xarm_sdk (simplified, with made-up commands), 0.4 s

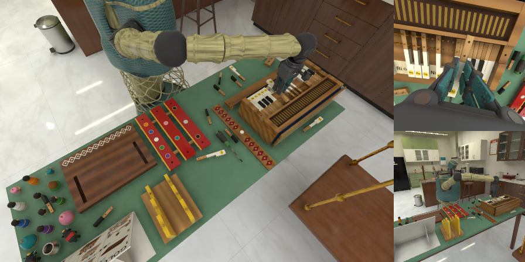R 872 -58 197, -1 -1 -100, -51 -86 1, 13. Base. Camera 873 -785 890, -27 41 -87, 85 53 -1
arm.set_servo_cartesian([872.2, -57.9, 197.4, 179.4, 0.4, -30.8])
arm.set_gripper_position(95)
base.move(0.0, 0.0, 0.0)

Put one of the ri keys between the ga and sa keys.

arm.set_servo_cartesian([878.1, -20.0, 163.6, 179.4, 0.3, -22.4])
arm.set_gripper_position(47)
